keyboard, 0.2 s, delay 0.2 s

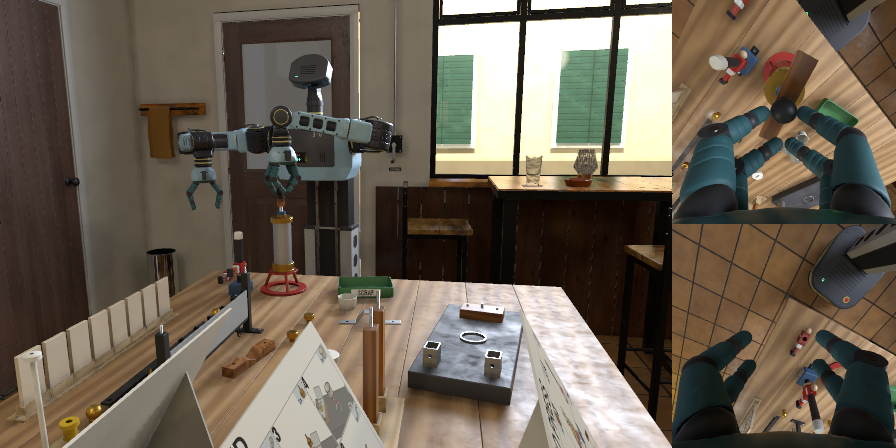R -464 263 1827, 0 100 0, 96 0 28, 66, tips 19 -41 131, 19 41 131, -19 41 131, -19 -41 131. L -165 188 1607, 0 100 0, 86 0 51, 27, tips 19 21 131, 19 -23 131, -19 -9 127, -19 9 127. Base. Camera 514, 0 18 98, 100 1 0

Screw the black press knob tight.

L> d3 f1 w8 q25 z12 thumb -1 -1 0 index 0 1 0 middle 0 -1 0 ring 0 1 0
